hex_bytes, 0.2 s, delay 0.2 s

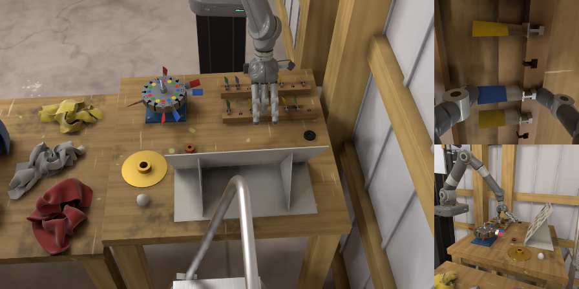R 126 1178 1144, 1 97 -22, 2 -22 -97, 71, tips 0 -47 175, 30 115 165, 0 47 178, -30 111 167. Base. Camera 1217, -2 77 63, 100 3 0

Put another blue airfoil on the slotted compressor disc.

7FF8137E585B7C87EDA258008008008007BD82D8008008008007E380E800800800
